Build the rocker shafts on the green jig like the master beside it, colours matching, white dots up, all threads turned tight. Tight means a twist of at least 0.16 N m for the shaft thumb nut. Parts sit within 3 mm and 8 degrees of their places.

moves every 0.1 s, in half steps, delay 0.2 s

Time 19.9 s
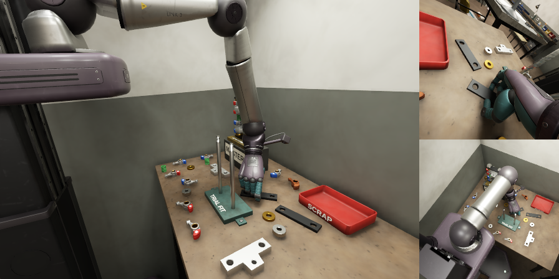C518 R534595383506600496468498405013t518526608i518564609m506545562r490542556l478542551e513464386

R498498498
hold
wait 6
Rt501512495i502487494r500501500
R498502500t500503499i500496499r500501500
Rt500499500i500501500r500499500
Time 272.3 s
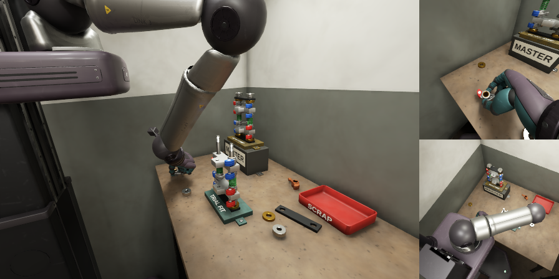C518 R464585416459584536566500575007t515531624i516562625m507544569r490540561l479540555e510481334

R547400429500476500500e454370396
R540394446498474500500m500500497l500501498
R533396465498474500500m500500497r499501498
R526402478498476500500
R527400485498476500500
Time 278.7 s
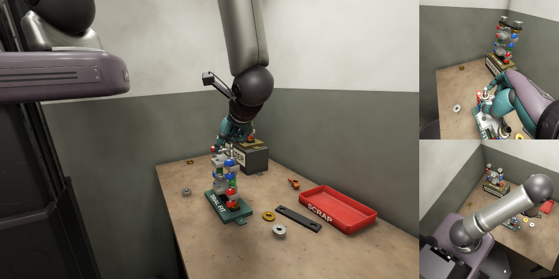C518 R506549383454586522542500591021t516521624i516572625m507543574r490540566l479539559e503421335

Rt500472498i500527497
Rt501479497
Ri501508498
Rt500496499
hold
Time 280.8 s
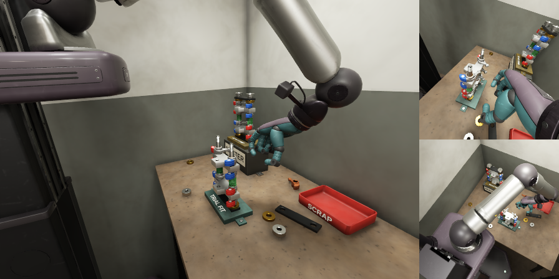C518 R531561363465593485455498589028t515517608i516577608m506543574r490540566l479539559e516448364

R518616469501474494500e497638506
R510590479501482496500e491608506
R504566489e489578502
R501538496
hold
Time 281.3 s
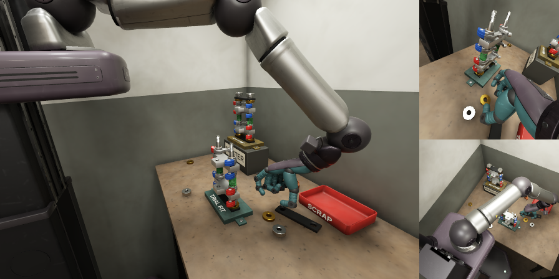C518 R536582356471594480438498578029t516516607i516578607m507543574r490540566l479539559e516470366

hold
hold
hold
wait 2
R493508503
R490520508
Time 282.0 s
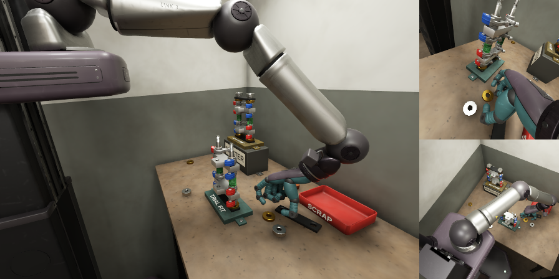C518 R536587355473594479436498577029t516516607i516578607m507543574r490540566l479539559e515476366

R488532510
R490538510
R493536507
R495530503
hold
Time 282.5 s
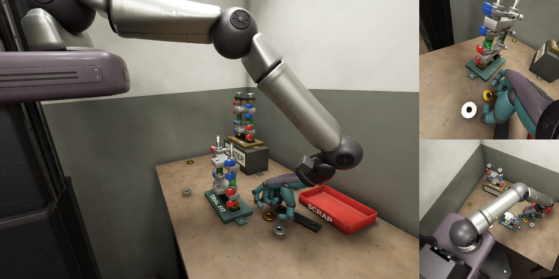C518 R535592357472594479436498577029t516516607i516578607m507543574r490540566l479539559e514479366

R498508500
hold
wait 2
Rt501512500i501488500
hold
Rt501511500i501488500
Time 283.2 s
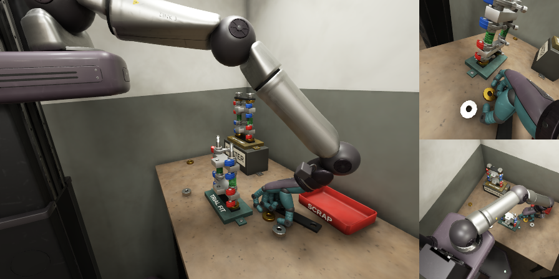C518 R535595357473594479436499577029t516517607i516577607m507543574r490540566l479539559e514483366

Rt500504500i500500499
Rt499497499i500498498m500500499
Rt500500498i501495497m500500497r500500497l500500498
R498500502t500503498i502492497l501500497
Ri501494498m500500497r500500497
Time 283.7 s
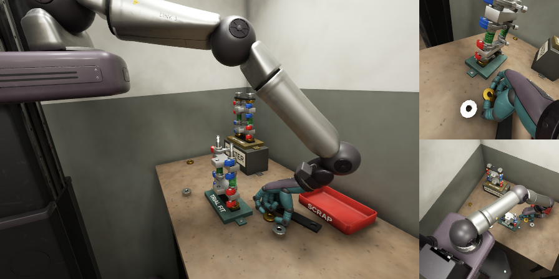C518 R535595357473594479436499577017t517524607i517569607m507543574r490540566l479539559e514483366

R498500500t500507498i501492498m500500497r500500497l501501497
Rt499504499i500494499m500500497r500500497
Rt499502499i500496500m500500497l500500498
Ri501495499m500500497r500500497l500500498
Rt500503498i501494498m500500497l500500498
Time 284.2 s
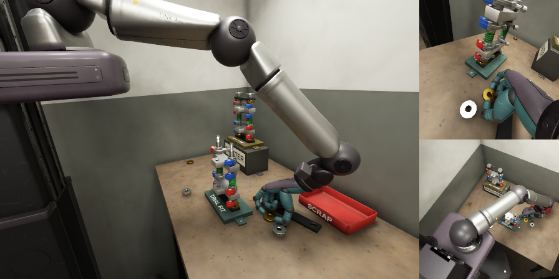C518 R535595357473594479436498577017t517524607i517567607m507544569r490540560l479540555e513484366

Rt500504498i501493497m500500497r500501498l500501498
Rt500505498i501492497m500500497r499501498
Ri501491497m500501498l500501499
Rt500506498m500501498r500501499l500501499
Rm500501499
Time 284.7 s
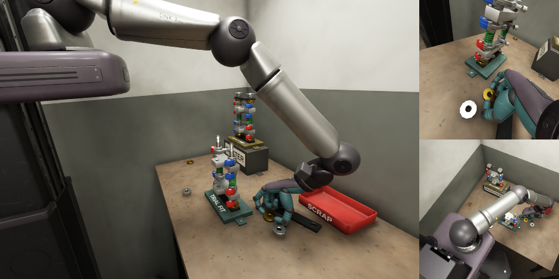C518 R535595357473594479436498577017t517524606i517568608m507544564r490541557l479540552e513484366

Rt499506498r500501499l500501499
R498490500r499501499
R498474498
R494448499500504498500t499505498i501492497r500501499
R490416500500510498500t500502498i501494498
R481388505500518500500t500501498i501495498m500500501r500500501
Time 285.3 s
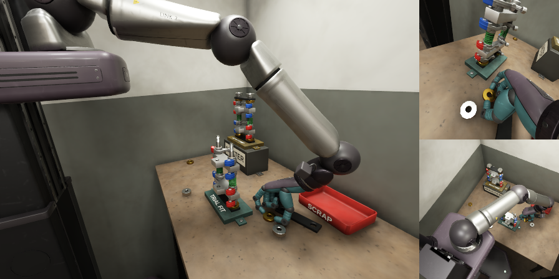C518 R535594357473594479436498577017t517524607i517567608m507545563r490542556l478542551e514482366

R474366508500526500500t500502498l501500501
R465354512500534500500t500503498i501494497e498338514
R456348517500538500500t500504498i501493497m500500499r500501500e486334508
R447348523502542502500t500505498i501492497r500501499l500500499
R440352526502544502500i502491497
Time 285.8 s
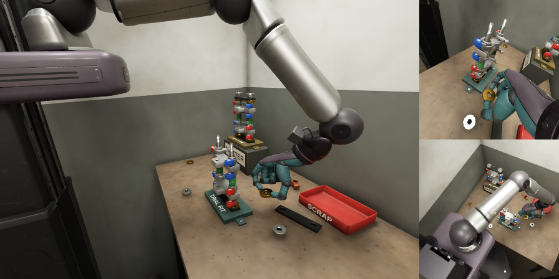C518 R531570358471594484449499586017t517524607i517567608m507545564r490542557l479542552e515450371

R438362529502544502500t500506497i502491496
R440378528500540502500
R449410523500532502500
R463454516500522502500
R476486508
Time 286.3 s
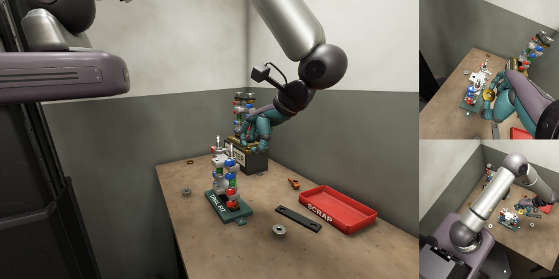C518 R521545363468594492473499596017t517524607i518567608m507545563r490543556l478542551e509426372

R487502504
hold
hold
hold
R498498500
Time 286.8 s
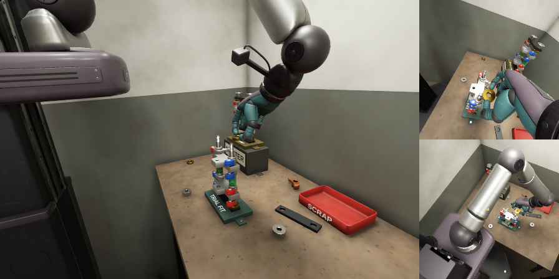C518 R516540366466594495483499598017t517524607i518567608m507545563r490543556l478542551e505420373

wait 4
R490500498506500503500
R482502497509500508500
R475506493512500510500
R473510493512500512500
R479516494t499504498i501492496
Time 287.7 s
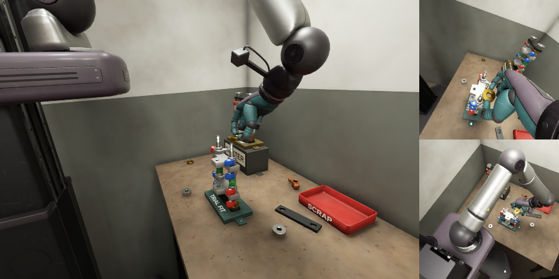C518 R515540366465593497483496598017t517524607i518567608m507545563r490543556l478542551e506420372

R487524496t499502499i500494498
R492528497t499501499i500495498m500500501l500500501
R496530499r500499501
R496532499m500500502
R498534500r500499501l501499501
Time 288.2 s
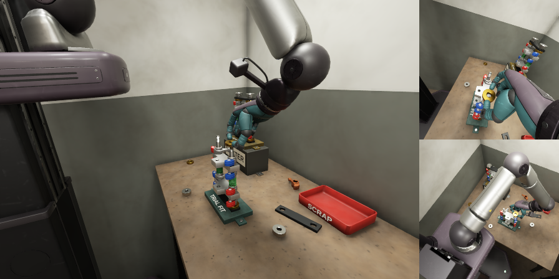C518 R511543365459591502483490598017t517524607i517567608m507545563r490543556l478542551e509425369

R498534500
R498530500
R498520500
hold
hold
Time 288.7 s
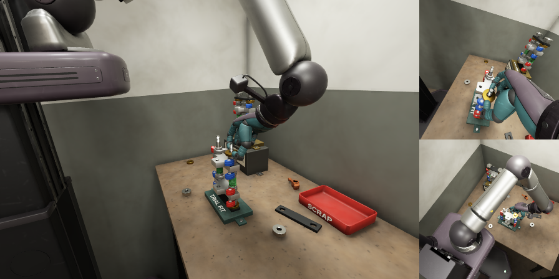C518 R511550365459591502483490598017t517524607i517567608m507545565r490542557l478541552e511431369

Rt499503499i501494498
Ri501493497m500500499r500501499l500501499
Rt499504498
R498498500t499505498i501492497m500500498
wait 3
R498500500i501493497
Rt500502499i501497499
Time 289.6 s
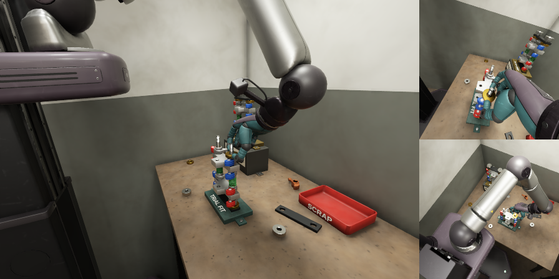C518 R511551365459591502483490598017t517524607i517567608m507545563r490543556l478542551e511431369

R498502498t500499500i500501500
Rt500497500i500503500
Rt499494500i499505500
Rt498491501i498510500m500499504r500499502l501498502
Rt499495500m500499506r500496504l501498503
Ri500505500m500500506r500498506l501498506
Rm500500506l500499505
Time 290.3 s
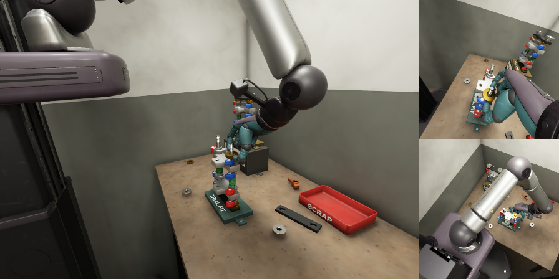C518 R511551365459591502483490598028t516517607i516575608m507544565r490542558l479541552e511432369

R496486499498500500500m500500506r500500503l500499503
R496466501494500497500r500500502l500500502
R483442517489508496500r500500502l500500502
R466426541487518496500r500500502
R450434574489526496500r500500502
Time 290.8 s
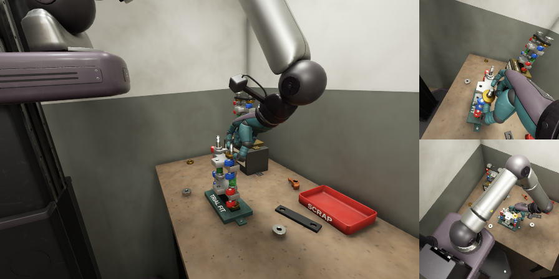C518 R511548365460592500483492598030t516516607i516578608m507544574r490540564l478539558e511430369

R441456603493530495500
R437480625497530495500
R437498635499530496500
R439510637500530498500
R439518635500528498500
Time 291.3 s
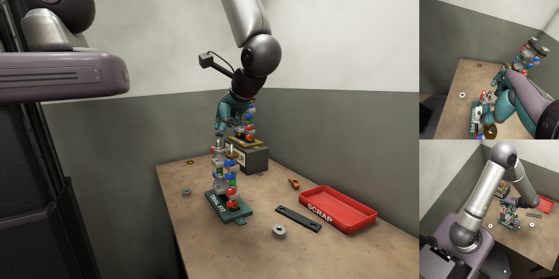C518 R502539382463593502501499600030t516516607i516578608m507544574r490540566l478539559e501414379

R439528633500526498500
R440536629501522496500
R441548626500520498500
R444556622500516498500
R444568618500512498500
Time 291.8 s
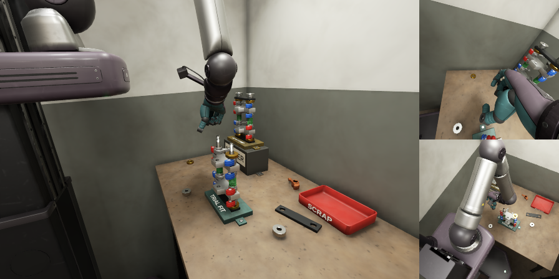C518 R490544410466594508518498598030t516516607i516578608m507544574r490540566l478539559e495411389

R447580614500508498500
R448590609
R451600603
R454606595
R457610590
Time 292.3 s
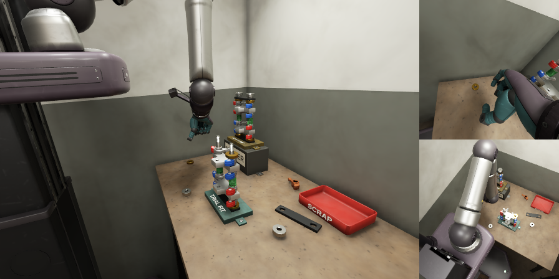C518 R479560434467594510525499597030t516516607i516578608m507544574r490540566l478539559e496423402

R462606576
R469598561500498498500e482600556
R478580543e485582540
R488560524e487560528
R492538511
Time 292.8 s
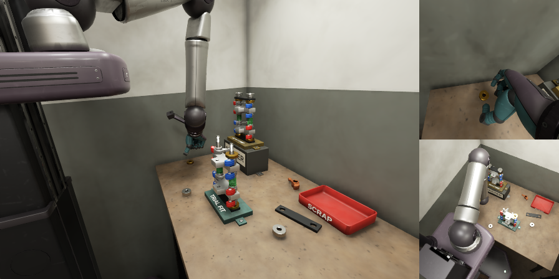C518 R472581450467594510525499597030t516516607i516578608m507544574r490540566l478539559e495445416

hold
R498506500
hold
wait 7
R502508502
R503520509
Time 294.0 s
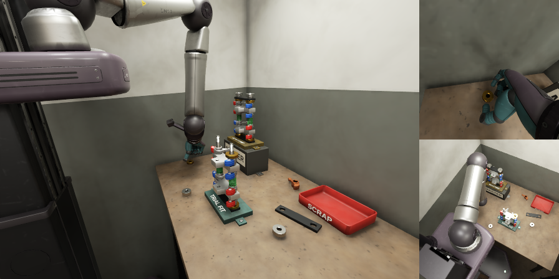C518 R471587452468594510524499597030t516516607i516578608m507544574r490540566l478539559e493453420

R502532511
R502540511
R501536506
R499530504
hold
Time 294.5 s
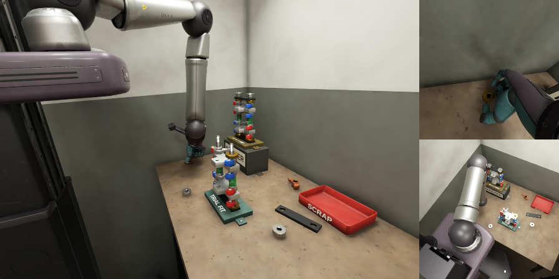C518 R471592454467594509524499597030t516516607i516578608m507544574r490540566l478539559e493457420

hold
R500502498
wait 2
Rt500505500i500495500
Rt501512500i501489500
Ri501488500
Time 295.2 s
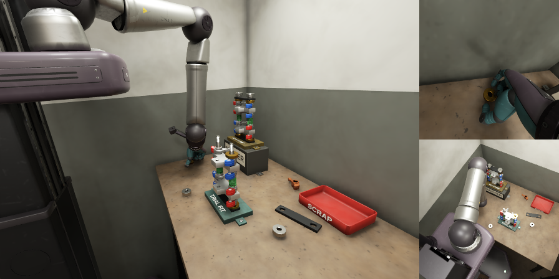C518 R471595455467594509524499597030t517516607i516578608m507544574r490540566l478539559e493461420

Rt500510500i501489500
Rt499501500i500499499
Rt499498498i501497497m500500499r500500499l501500499
Rt499501497i501494496m500500497r500500497l501500497
Rt499503498i501493497
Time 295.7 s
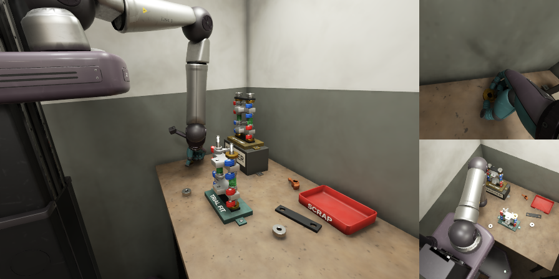C518 R471595455467594509524499597017t517524608i517569609m507544574r490540566l478539559e493461420

Rt500505499m500500497r500500497
R498500498t500506499i501493499m500500497r500500497l501501498
Rt500503499i500495499m500500497l501501498
Rt500502499i500496499m500500497r500500497l500500498
Ri501495498m500500497r500500497l500500498
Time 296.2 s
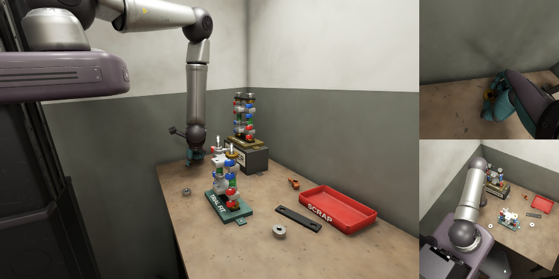C518 R471595455468594509524499597017t517524607i517567608m507544569r490540561l479540555e493461420

Rt500503499i501494498m500500497l500500498
Rt500504498i501493497m500500497r500501498l500501498
Rt500505498i501492497m500500497
Rm500501498r499501499l500501499
Rt500506498i501491497r499501499l500501499
hold
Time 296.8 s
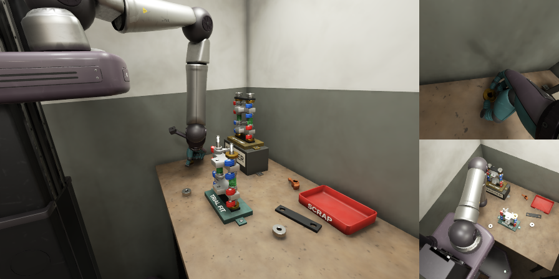C518 R471596455468594509524499597017t517524606i517568608m507544564r491541558l479541552e493461420

Rr500501499l500501499
Rr500501499
R498496498
R498482498
R499464496
R511440482502500500500t500504498i501494498m500500499r500501499
R525420462502498500500t500501498i501496498r500501500
R541402440t500502498i501495498m500500501l500499501
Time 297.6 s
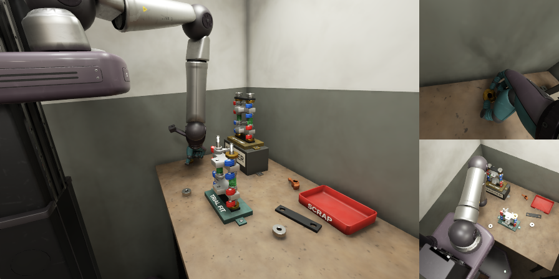C518 R471592455468594510524499597017t517524607i517567608m507545563r490542556l478542551e493459420

R552392424500496500500t500503498
R560386413500494502500t500504498i501494497m500500501e523386431
R563384408500494502500t500505498i501493497l501501500
R564386404500494502500i501492497m500500499
R563388400500494500500t500506497i501491497l500501499
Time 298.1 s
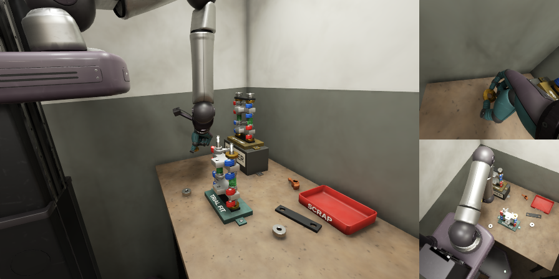C518 R481573442467594510522498598017t518524607i517567608m507545564r490543556l478541552e498441411

R563394396500494500500
R561398389500494500500
R558406380500494502500
R555414374
R552424367500494502500
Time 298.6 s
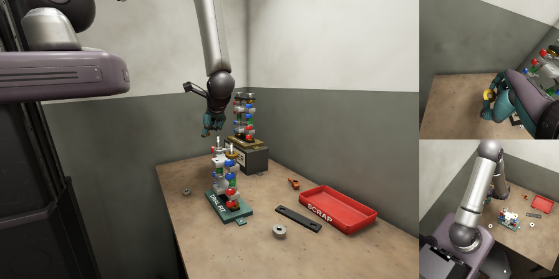C518 R494551422467594509518497598017t518524607i517567608m507545563r490543556l478542551e498419396

R549436364498492502500
R541456371498486502500
R531476386500482502500
R521500416500482502500
R512516445500484500500
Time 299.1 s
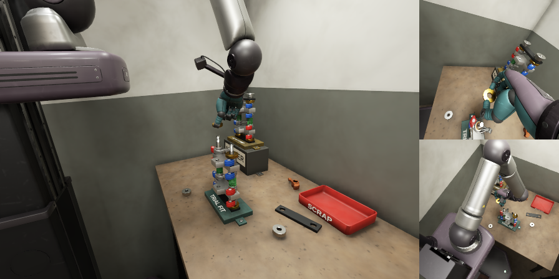C518 R505538395466594506511498599017t518524607i517567608m507545563r490543556l478542551e497409381

R505518472
hold
Rt499505498i501493497r500500499
Rt499502498i501495498
Rt499501498i501496498m500500501r500500501l501499501
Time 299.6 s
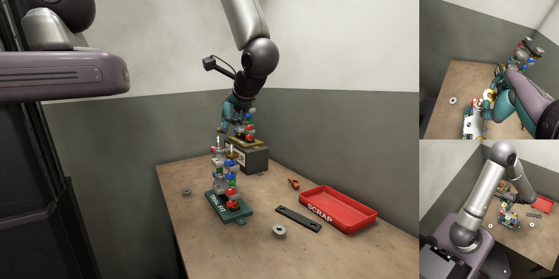C518 R507540388466594504504498600017t518524607i517567608m507545563r490543556l478542551e500413379

hold
Rm500500502
Rr500499501
hold
hold
R489500492496500501500
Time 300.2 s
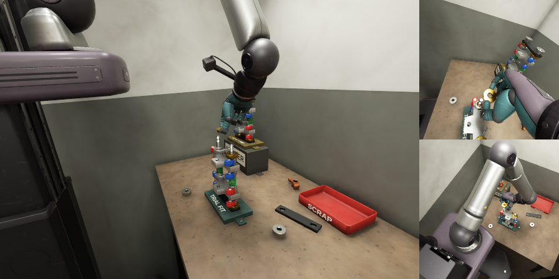C518 R507540388466594503504498600018t517523606i517567608m507545565r490542557l478541552e500413379

R480502484492500501500
R475506481492500501500
R477508482492500499500
R484516487
R489522492
R495528495
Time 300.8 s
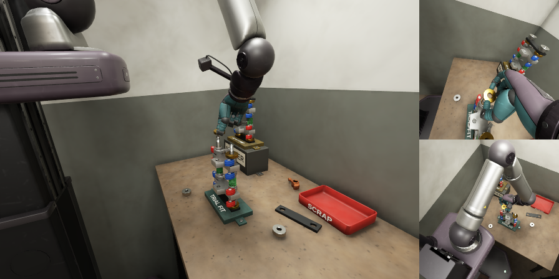C518 R504541385466594499504502600018t517523606i517567608m507545565r490542558l478541552e500412380

R498528498
R498532498
R498534500
R498532500
R498530498
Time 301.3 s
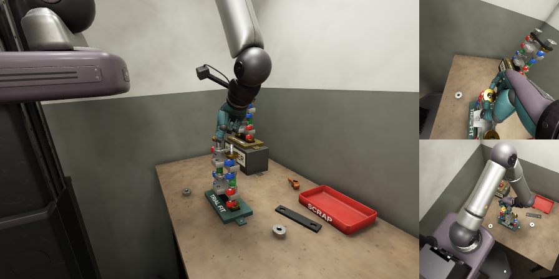C518 R503546384466594499504503600018t517523606i517567608m507545565r490542558l478541552e502416380

R498520498t500503499i500495498
Rt500502500i500496499l500500501
Rt500502499i501495498
Rt500503499i501494498m500500499r500501499l501500500
Ri501493498l500500499
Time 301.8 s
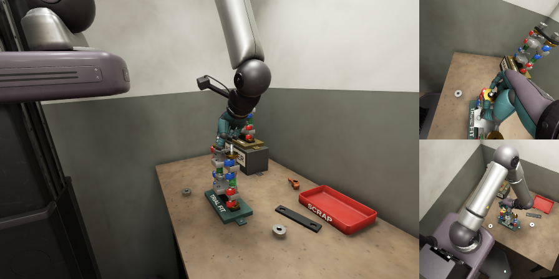C518 R503551384466594498504503600017t518524606i517568608m507545565r490542558l478541552e505421380

Rt499504498i501492497m500500498
R498498500t499505498i501491497r499500499l500501499
hold
hold
hold
hold
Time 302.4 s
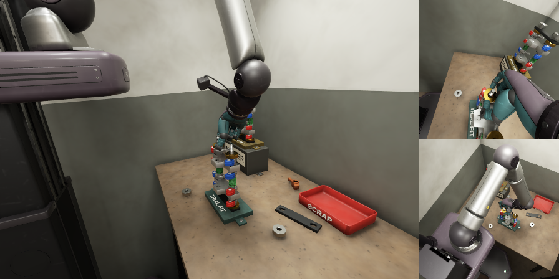C518 R503551384466594498504503600017t518524607i517567608m507545563r489543556l478542551e505421380

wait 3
Rt499505499i501492497
R498500498t500502499i501496499
R498502498t500499500i500501500
Rt500497500i500503500
Rt499495500i499505500
Rt498490502i499511500m500499503r500500502l500499502
